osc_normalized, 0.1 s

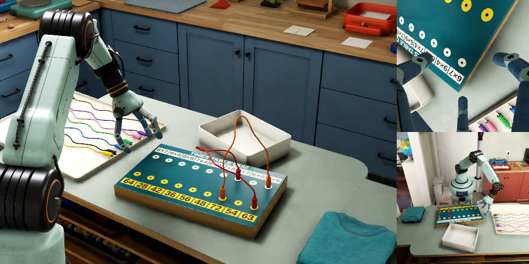R 511 175 896, 4 -49 -87, -3 87 -49, 100, tips 0 -58 146, 50 29 146, -50 29 147. Base. Camera -496 -724 1669, 71 50 -49, 57 -82 -2

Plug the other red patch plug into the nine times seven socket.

[-0.003, 0.005, -0.026, -0.014, 0.018, 0.024, -0.42, 0.000, 0.000, 0.000, 0.000, 0.000, 0.000, 0.000, 0.000, 0.000, 0.000, 0.000, 0.000]
